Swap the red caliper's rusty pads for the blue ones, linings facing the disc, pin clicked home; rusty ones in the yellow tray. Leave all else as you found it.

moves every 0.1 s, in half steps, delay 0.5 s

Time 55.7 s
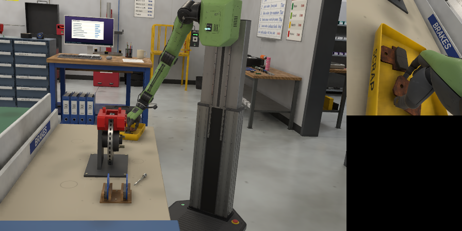C515 R446664778485598510441500419032t515514624i515577625m506545563r490543555e498552797

R484416484494502484500m500499505r500500505
R477416463500504484500m500499504
R481420440504506484500
R494426424506510486500m500500501
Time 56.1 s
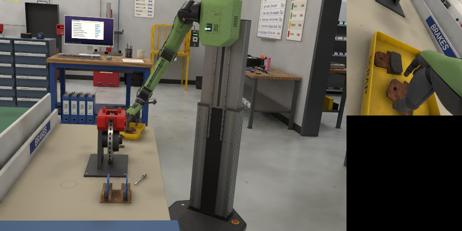C515 R446654778491599506441500420042t515508624i515585625m506545568r490540561e495542808

R510432416504512488500
R524432417504514490500
R536432421504516492500
R544434427502516492500
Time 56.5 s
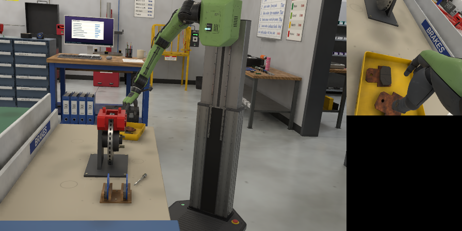C515 R442636771504600506439507421042t515507624i515585625m506543573r490540566e481524815

R547436437502514494500
R549440447502512496500
R543450461502510496500
R533462473500508496500
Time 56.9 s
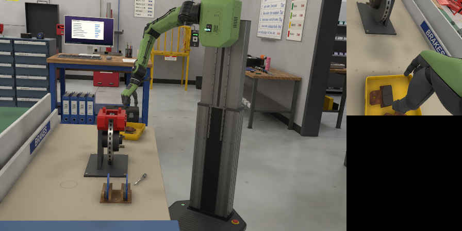C515 R447621753512599509431515429042t515507624i515585625m506544574r490540566e466511810

R518480484500506498500
hold
hold
hold
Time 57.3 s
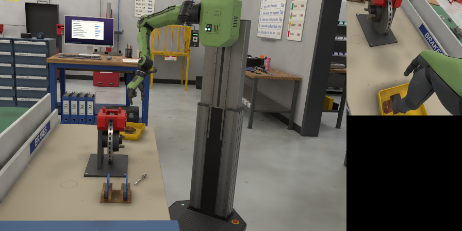C515 R457608741517598509426519436042t515507624i515585625m506544574r490540566e457503804

B500500503
B500500513
B500500527
B500500541
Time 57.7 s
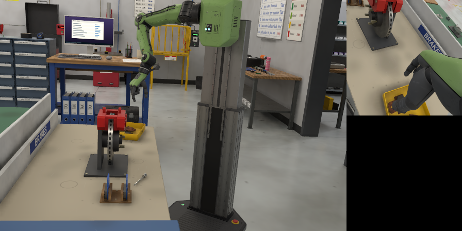C515 R460605739518598509424519438042t515507624i515585625m506544574r490540566e456502803

R500498496 B500500552
R502498496500498500500 B500500561
R502500498 B500500568
B500500573
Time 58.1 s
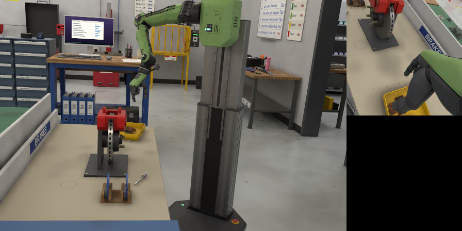C515 R460606736517598509427519435042t515507624i515585625m506544574r490540566e454502798

B500500575
B500500574
B500500570
B500500563
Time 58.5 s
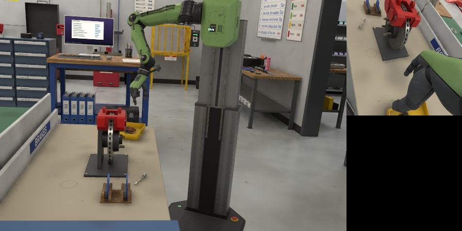C515 R463605717515598512440519422042t515507624i515585625m506544574r490540566e446502777

B500500554
B500500543
B500500531
B500500517
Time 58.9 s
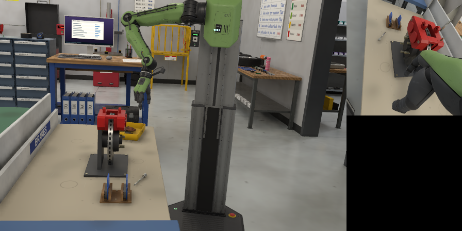C515 R472605694512598515459519411042t515507624i515585625m506544574r490540566e441502750

R500500502500502500500 B502500505
B510500500
B522500501
B534500503
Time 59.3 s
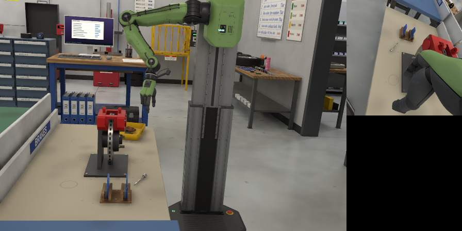C515 R479605682510598517471519406042t515507624i515585625m506544574r490540566e441502733

B545500504
R500502490 B553500505
B559500506
B563501507
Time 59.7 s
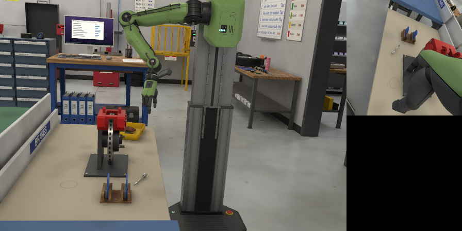C515 R480605678510598516471519406042t515507624i515585625m506544574r490540566e442502727

B565501507
B564500505
B561500504
B555500505
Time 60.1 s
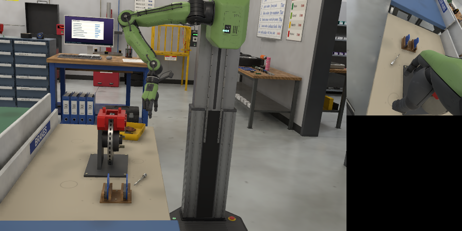C515 R483606654510598517473519406042t515507624i515585625m506544574r490540566e444502704

B547500505
B538500504
B527500503
B515500502
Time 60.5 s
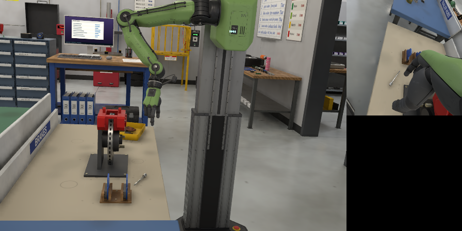C515 R487606624509598518474519405042t515507624i515585625m506544574r490540566e447502673

hold
hold
hold
hold
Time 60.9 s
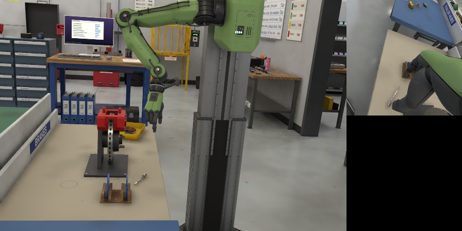C515 R490606606509598518475520405042t515507624i515585625m506544574r490540566e450502655

hold
R482506480496494508500
R461512463490490514500
R447518453488486520500
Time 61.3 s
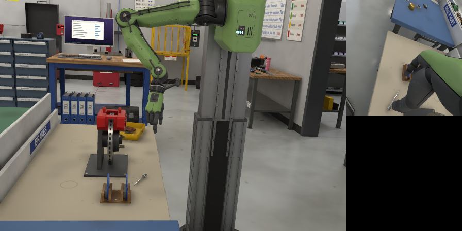C515 R490605606509598517476519405042t515507624i515585625m506544574r490540566e450502653

R439522447485484524500
R439526443485482526500
R441528441487482528500
R443534441489482528500
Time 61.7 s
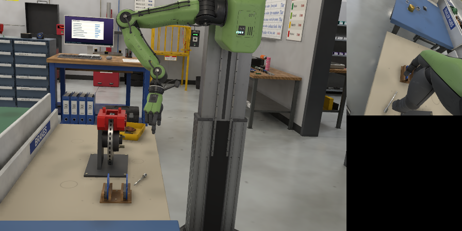C515 R486607601503599515478515404042t515507624i515585625m506544574r490540566e451504656

R449540443491482528500
R459550443495482528500
R471556441497480528500
R487560444499480524500
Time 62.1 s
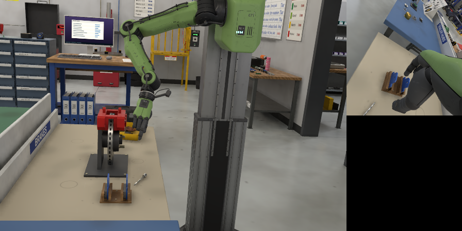C515 R472612589484599504490503401042t515507624i515585625m506544574r490540566e456517663

R501560448502482518500
R509552462502486512500
R509540476502490508500
R504522490
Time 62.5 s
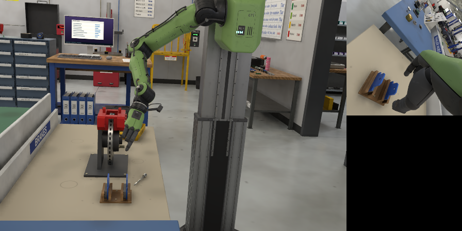C515 R462622577464593497504498400042t515507624i515585625m506544574r490540566e468538664

hold
hold
hold
R500500500
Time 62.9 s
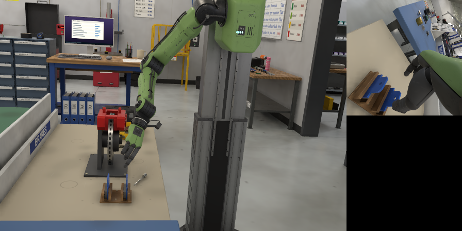C515 R463634569455589494514500401042t515507624i515585625m506544574r490540566e480552658

R502504500
R508524498500504496500
R510544498500508494500
R508552498500506494500
R504550498500504496500
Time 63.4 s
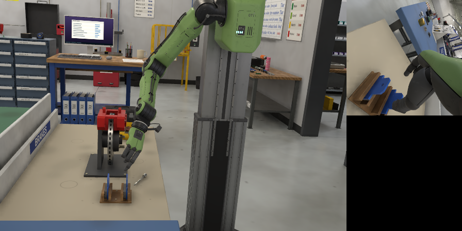C515 R463635569455589494515500401042t515507624i515585625m506544574r490540566e481552658

R502542500
R502532500
R500516500500500500500
hold
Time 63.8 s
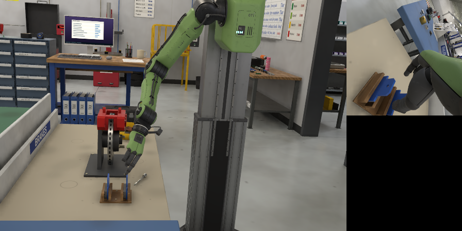C515 R464640568457590495512500401042t515507624i515585625m506544574r490541566e485555656

R500500500
hold
Rt500504500i500496500
Ri500495500
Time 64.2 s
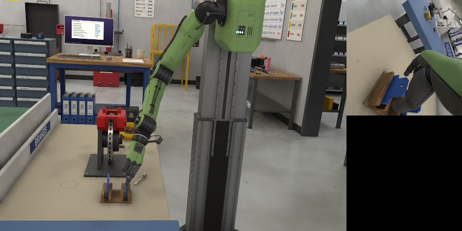C515 R465650568459591496510500401042t515507624i515585625m506544574r490540566e491560650

Rt500504500
Rt500504500i500495500
R498500500i500495500
Rt500503500i500495500
Rt500504500i500495500
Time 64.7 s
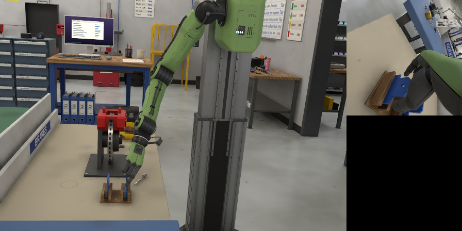C515 R465650568459591496510500401038t515510624i515582625m506544574r490540566e491560650

Rt500504500i499500500
Rt500504500i500501500
Rt500502500i500496500
Rt500508499i501488498m500500498r500500498
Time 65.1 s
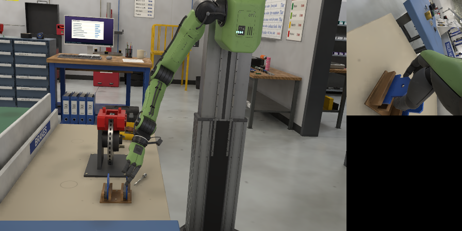C515 R465650568459591496510500401032t515514624i515577626m506544574r490540566e491560650

Rt501514498i502483497m500500497r500500497
R500496500t501516497i502483496m500500497
R502486500t501517497m500500497r500500497
R502474500i501484497m500500497r500500497
R502464500500500502500m500500497
R502458500m500500497r500500497
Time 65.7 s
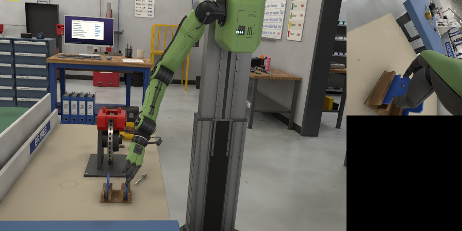C515 R465650568459591496510500401028t515516624i515575625m506544573r490541565e491560650

R502448498500500502500
R498440498500502502500m500500497r500501497
R484432488500508504500
R469426473500516506500m500500497r500501498
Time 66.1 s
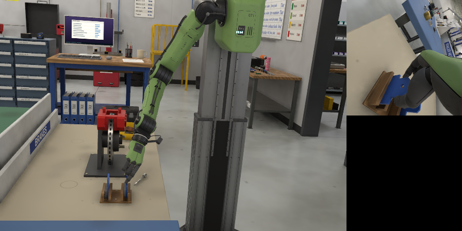C515 R465646568459591496510500401027t515517624i515574625m506544569r490541561e488558653

R455428459500526506500
R447432453500532508500
R447436455500534508500m500501499r500501499
R447436459500534506500
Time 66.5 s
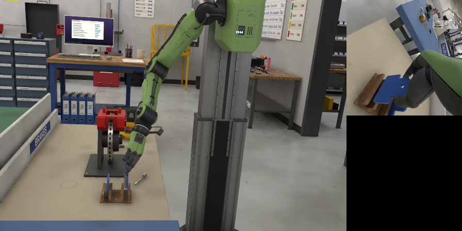C515 R464635568457590497509500400027t515517624i515575625m506544566r490541558e481553657

R449434465498536506500
R453434471498536506500
R455434475498534504500
R457434477498534504500
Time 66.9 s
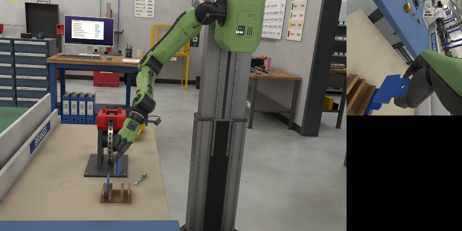C515 R454620559453588506489501401027t515517624i514575625m506544564r490542557e476549648

R460434481496536504500
R462434487496534502500
R466436491496534502500
R470436495496534500500
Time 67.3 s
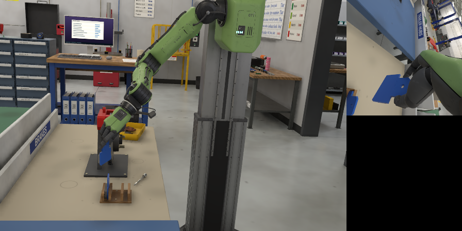C515 R443607553453587517463498407028t515517624i514575625m506545563r490543556e474546638

R472434497496534500500
R474436499496534500500
R478438503496534498500
R480438506496534498500
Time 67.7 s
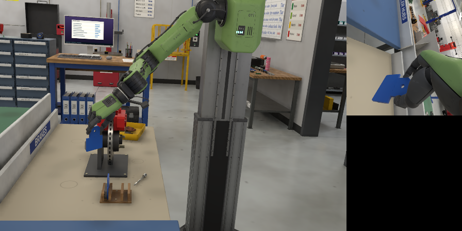C515 R435593549457586527440495420028t515517624i514575625m506545563r490543556e473542629

R486442508496532498500t499516497
R490448510496530498500
R492458510496524498500
R494468508498518498500
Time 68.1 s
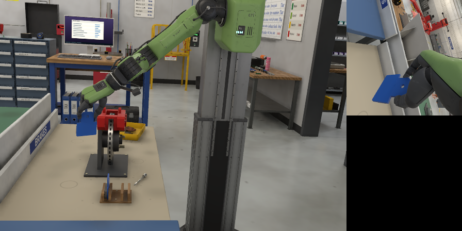C515 R429580548466588534421493439028t515517624i514575625m506545563r490543556e472537621

R498482506
R502492502500502500500
hold
hold
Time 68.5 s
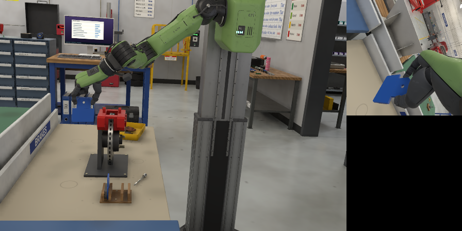C515 R426569550477589538409493459028t514517624i514575625m506545563r490543556e471533615

hold
B504500500
B510500501
B519500501
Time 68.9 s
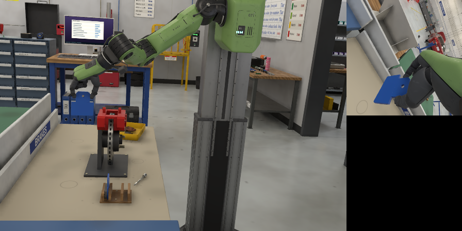C515 R426566551480590539407494465028t514517624i514575625m506545563r490543556e471532614

B526500501
B534500501
B540500501
B547500501
